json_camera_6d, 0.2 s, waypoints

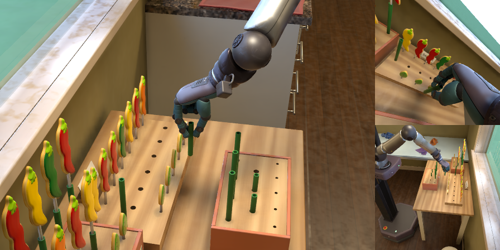R 8 13 1161, -2 83 56, -95 -19 24, 4, tips 15 36 124, 24 56 125, 7 54 125, -10 41 62, -21 39 56. Base. Camera 863, 2 -83 -56
{"arm": {"position": [0.008, 0.013, 1.161], "rotation": [-0.301, 0.530, -0.793, -0.953, -0.186, 0.238], "gripper": 0.004, "thumb": [0.015, 0.036, 0.124], "index": [0.024, 0.056, 0.125], "middle": [0.007, 0.054, 0.125], "ring": [-0.010, 0.041, 0.062], "little": [-0.021, 0.039, 0.056]}, "base": [0.000, 0.000, 0.000]}

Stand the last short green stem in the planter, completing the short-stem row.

{"arm": {"position": [0.076, 0.008, 1.180], "rotation": [-0.242, 0.541, -0.805, -0.970, -0.149, 0.192], "gripper": 0.000, "thumb": [0.016, 0.040, 0.123], "index": [0.023, 0.053, 0.124], "middle": [0.006, 0.054, 0.125], "ring": [-0.010, 0.041, 0.062], "little": [-0.021, 0.039, 0.057]}, "base": [0.000, 0.000, 0.000]}
